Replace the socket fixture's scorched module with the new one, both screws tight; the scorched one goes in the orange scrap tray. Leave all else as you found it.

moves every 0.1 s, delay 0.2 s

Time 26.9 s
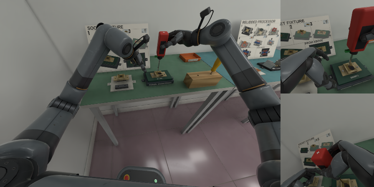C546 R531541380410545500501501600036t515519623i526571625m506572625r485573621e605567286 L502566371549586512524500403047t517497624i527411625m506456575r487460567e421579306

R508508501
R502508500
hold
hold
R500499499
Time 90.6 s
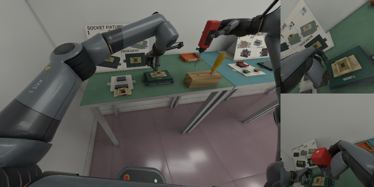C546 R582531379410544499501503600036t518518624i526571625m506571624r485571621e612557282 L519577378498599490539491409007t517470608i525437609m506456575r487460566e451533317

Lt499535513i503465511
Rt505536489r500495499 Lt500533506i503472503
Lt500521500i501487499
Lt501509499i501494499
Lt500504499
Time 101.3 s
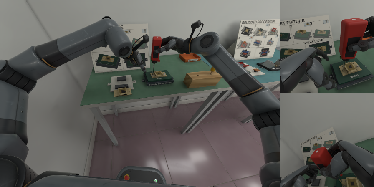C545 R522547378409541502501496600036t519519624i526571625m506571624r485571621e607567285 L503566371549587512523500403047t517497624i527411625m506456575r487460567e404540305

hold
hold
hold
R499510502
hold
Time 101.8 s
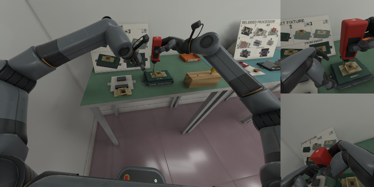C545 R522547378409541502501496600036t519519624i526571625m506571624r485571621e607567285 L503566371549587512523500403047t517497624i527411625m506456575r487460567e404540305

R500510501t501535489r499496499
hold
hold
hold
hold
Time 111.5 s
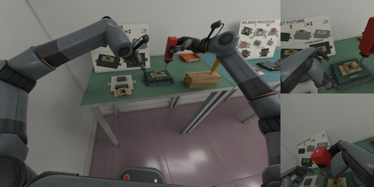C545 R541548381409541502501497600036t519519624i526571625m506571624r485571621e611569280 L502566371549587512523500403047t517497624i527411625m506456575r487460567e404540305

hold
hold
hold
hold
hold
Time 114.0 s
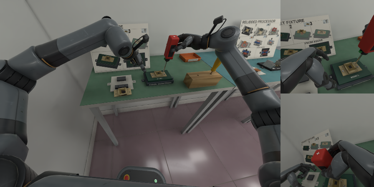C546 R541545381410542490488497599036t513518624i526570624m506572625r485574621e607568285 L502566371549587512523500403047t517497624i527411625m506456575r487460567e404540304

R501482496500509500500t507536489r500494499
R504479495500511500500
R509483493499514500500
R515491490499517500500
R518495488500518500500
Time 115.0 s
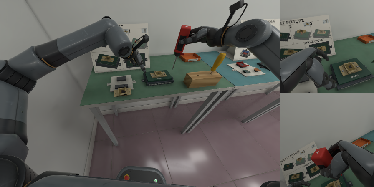C546 R552535375416542535537498593036t517519624i526571624m506571625r485572621e622553266 L502566371549587511523500403047t517497624i527411625m506456575r487460567e404540304

R517498488500518501500
R516497488499518500500t506535489i499480494r499495499
R516497488499518500500
R517497489499518501500
R517497489499518501500
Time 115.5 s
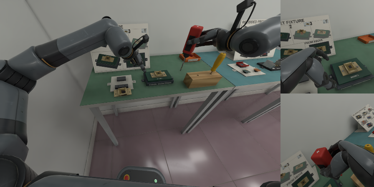C546 R562533369432541561566499575036t518519624i526571624m506571624r485571621e625538251 L502566371549587511523500403047t517497624i527411625m506456575r487460567e404540304

R516497489499518500500
R517497490500518500500
R518498492500518501500
R521499496499518501500
R523500500499518500500
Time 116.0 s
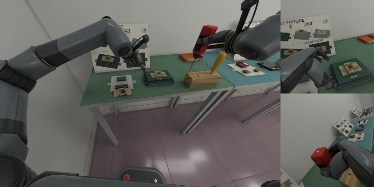C546 R573532364457541580588500548036t519519624i526571624m506571624r485571621e625532246 L502566371549587512523500403047t517497624i527411625m506456575r487460567e404540304

R524502505499516500500
R523504509499513501500
R516508507500508501500
R508510503500504500500
R503507501
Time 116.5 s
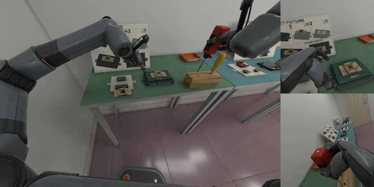C546 R586534366481541589598501521036t519519624i526571624m506571624r485571621e625535252 L502567371549587512523500403047t517497624i527411625m506456575r487460567e404540304

hold
hold
hold
hold
R498489499500499500500
R495482500500496500500
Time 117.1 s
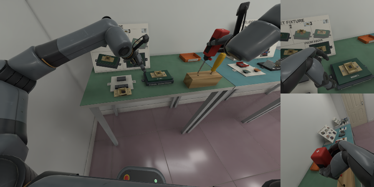C546 R588536367483541589598501518036t519519624i526571624m506571624r485571621e625536253 L502567371549587512523500403047t517497624i527411625m506456575r487460567e404540304

R489486503500490500500t503536488r499496499
R485493505501486499500
R483497505501483500500
R481499505500482500500
R481500506500482500500
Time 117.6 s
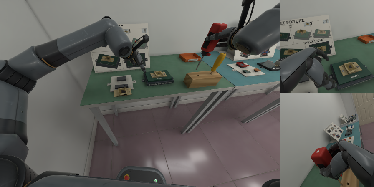C546 R582531368469541586594500534036t519519624i526571624m506571624r485571621e625535252 L502566371549587512523500403047t517497624i527411625m506456575r487460567e404540304

R481500506501482500500
R480500506501482500500
R480500506500482500500
R481500507500481500500
R481500507501481500500
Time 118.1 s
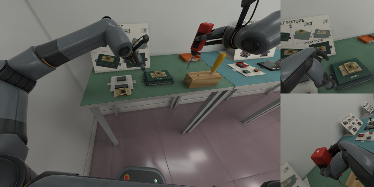C546 R570532372442541570577500564036t518519624i526571624m506571624r485571621e625536251 L502566371549587512523500403047t517497624i527411625m506456575r487460567e404540304

R481500507501482500500
R480499507501483500500
R480499507501482499500
R480499508501482499500
R480499508501482500500
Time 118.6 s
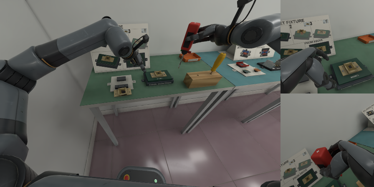C546 R558532375421541546550499586036t518519624i526571624m506571624r485571621e624545259 L502566371549587512523500403047t517497624i527411625m506456575r487460567e404540304

R480500507501482500500
R480501507501483500500
R480501507501483499500
R482504506500485499500
R486507505500488500500
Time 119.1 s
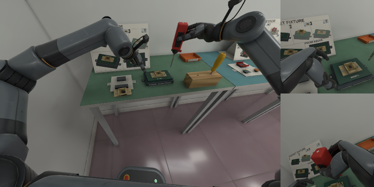C546 R547533379411541517518498598036t518519624i526571624m506571624r485571621e617557274 L502567371549587512523500403047t517497624i527411625m506456575r487460567e404540304

R491510503501492500500
R495512501501496500500
R498514500
R499514499
R500514499500500500500
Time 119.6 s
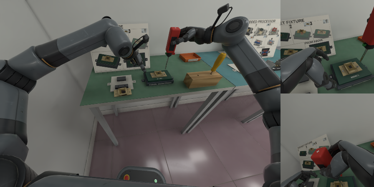C546 R541539380409542502501497600036t518519624i526571624m506571624r485571621e610563282 L502567371549587512523500403047t517497624i527411625m506456575r487460567e404540304

R500512500
R500507500
hold
hold
hold
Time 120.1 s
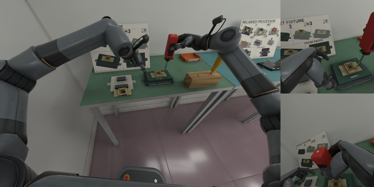C546 R541545381409542502501497600036t518519624i526571624m506571624r485571621e610567281 L502567371549587512523500403047t517497624i527411625m506456575r487460567e404540304

hold
R502499500
R503500501
R503501501
R502501500
R501502499
R500502499
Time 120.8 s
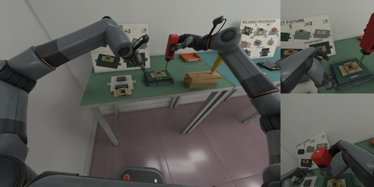C546 R542545381409542502501497600036t518519624i526571624m506571624r485571621e610567281 L502567371549587512523500403047t517497624i527411625m506456575r487460567e404540304

hold
hold
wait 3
R500501500
R499503500
R499504500
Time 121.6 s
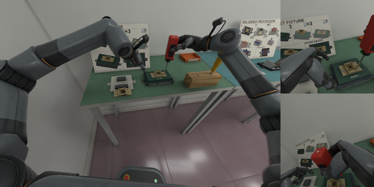C546 R542546381409542502501497600036t518519624i526571624m506571624r485571621e610568280 L502567371549587512523500403047t517497624i527411625m506456575r487460567e404540304

R500506499
R500507500
R500508501
hold
R500509501
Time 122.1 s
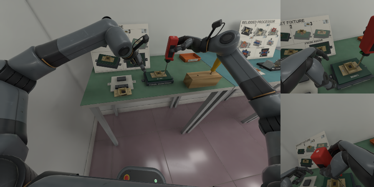C545 R542547381409541502501496600036t519519624i526571624m506571624r485571621e610569281 L502566371549587512523500403047t517497624i527411625m506456575r487460567e404540305

R500509501
hold
hold
hold
Rt502535489i499481495m500488496r499496499
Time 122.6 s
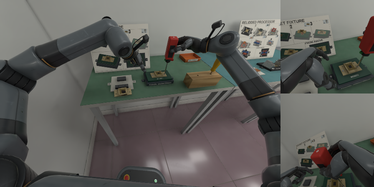C545 R542547381409541502501496600036t519519624i526571624m506571624r485571621e610569281 L502566371549587512523500403047t517497624i527411625m506456575r487460567e404540305

hold
hold
Ri498479494r499495499
hold
R504510502 L502501501
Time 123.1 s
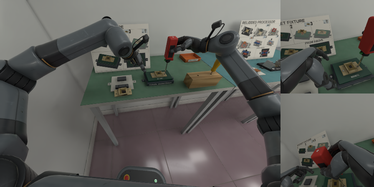C545 R542547381409541501499496600036t518521623i526573625m506573625r485574621e610569281 L502566371549586512523500403047t517497624i527411625m506456575r487460567e404540305

hold
hold
R502505503t503532490m500485494r500494499
R502501503498502499500 L500500502
R502499503498500499500
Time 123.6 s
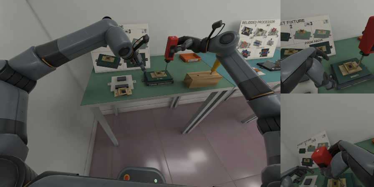C545 R542547381409541501499496600036t518521623i526573625m506573625r485574621e610569281 L503566371549586512523500403047t517497624i527411625m506456575r487460567e404540305

R502498503499498499500 L500500501
R502497502500496500500
R501496501501496500500
R501495501501496500500
R500494500500497500500t505534490m500487495r500494499
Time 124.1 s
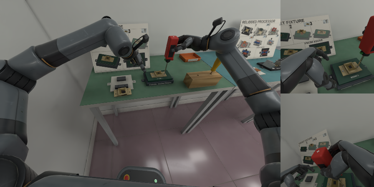C546 R542547381409542494492498600036t517520623i526572625m506572625r485573621e608568283 L502566371549587512523500403047t517497624i527411625m506456575r487460567e404540304

R499496500500498500500
R500495500 L500500499
R501492499500502500500
R501488498500505500500
R501482496500509500500
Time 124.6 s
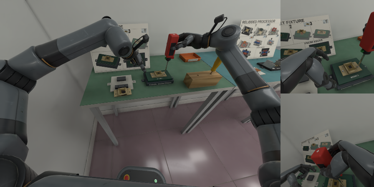C546 R542544381410542491489498599036t519519624i526571625m506571624r485571621e606567285 L502566371549587512523500403047t517497624i527411625m506456575r487460567e404540304

R503479495500512500500
R509483492500514500500
R515490490500516500500
R517495488500518500500
R517496487499518500500
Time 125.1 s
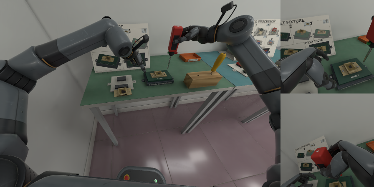C546 R545536380410542510510498599036t519519624i526571625m506571624r485571621e613562280 L502567371549587511523500403047t517497624i527411625m506456575r487460567e404540304

R517497487499517500500
R517497487499517500500
R516497488499518500500
R516497488500518500500
R516497487500517500500
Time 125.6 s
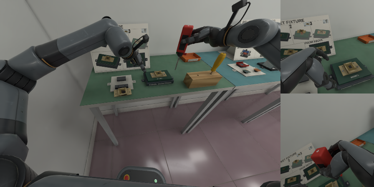C546 R555534374419542540543499590036t519519624i526571625m506571624r485571621e623551263 L502567371549587511523500403047t517497624i527411625m506456575r487460567e404540304

R516497488499517500500
R516497489499518500500
R516497489499518500500
R516497489499518500500
R516497489499518500500
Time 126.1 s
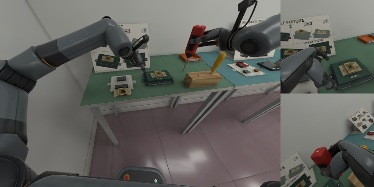C546 R565533369437543565571498571036t519519624i526571625m506571624r485571621e625536250 L502567371549587511523500403047t517497624i527411625m506456575r487460567e404540304

R517497490499518500500t502535489r500495499
R518497492499518500500
R521499495500518500500
R523500499500517500500
R523502505499515500500
